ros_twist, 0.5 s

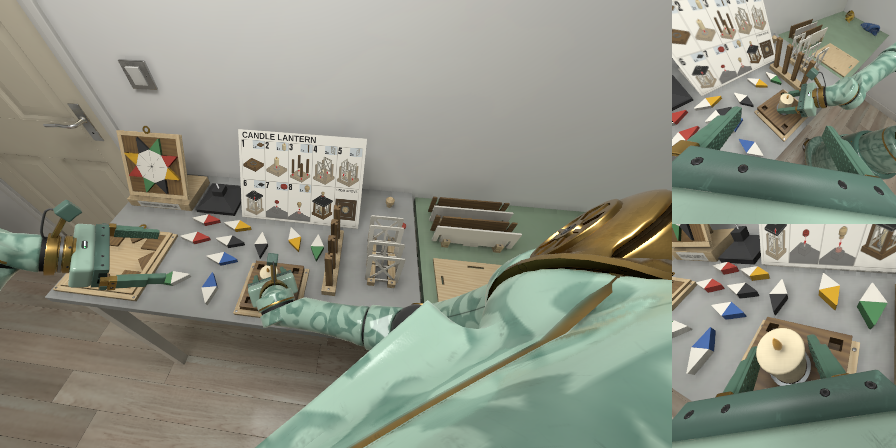R 512 -147 865, 76 -21 -61, -26 -96 0, 63. L 557 44 1084, -14 -81 -58, -98 17 -1, 110. Base. Head -38 49. Camera 84 -48 1544, 52 -40 -76, -61 -79 0

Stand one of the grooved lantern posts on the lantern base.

right_twist: {linear: {x: -0.018, y: -0.020, z: 0.137}, angular: {x: 0.00, y: 0.00, z: -0.05}}
right_gripper: {position: 0.063}
left_twist: {linear: {x: 0.000, y: 0.000, z: 0.000}, angular: {x: 0.00, y: 0.00, z: 0.00}}
left_gripper: {position: 0.110}
cmd_vel: {linear: {x: 0.000, y: 0.000}, angular: {z: 0.000}}
head: {pan: 0.00, tilt: 0.00}
